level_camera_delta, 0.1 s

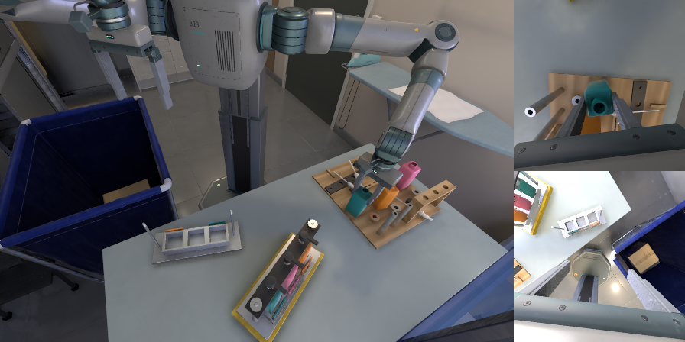R -287 318 538, 0 100 0, -95 0 30, 128. L 395 683 502, 0 100 1, -64 0 77, 53. Base. Camera 789, 1 74 67, 100 -1 0

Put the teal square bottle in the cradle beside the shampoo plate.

L497487499500500500495 B500500500
